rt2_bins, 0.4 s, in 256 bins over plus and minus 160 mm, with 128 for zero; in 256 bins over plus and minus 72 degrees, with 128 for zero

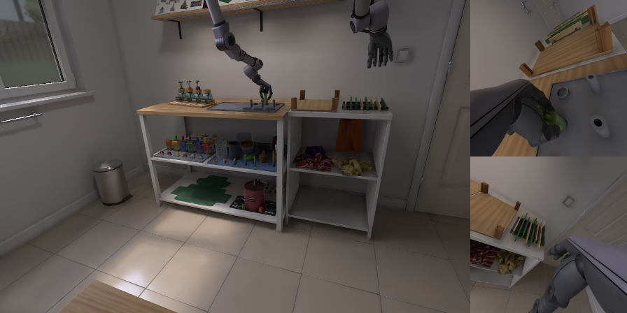R 354 -517 1131, 0 0 -100, 100 0 0, 96, tips 15 -12 123, 26 105 124, 5 106 125, -16 106 122, -40 102 103. L 494 191 912, 0 0 -100, -82 57 0, 24, tips 17 -27 124, 22 -66 126, 5 -65 125, -11 -41 59, -27 -38 54. Base. Camera -955 -887 1206, 66 65 -37, 68 -73 -6

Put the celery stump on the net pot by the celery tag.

0 128 128 128 128 128 128 0 128 128 128 128 128 128 128 128 128 128 128 128 128 128 128 128 128 130 127 128 88 232 128 127 128 128 128 128 128 128 128 128 127 126 128 127 126 128 128 128
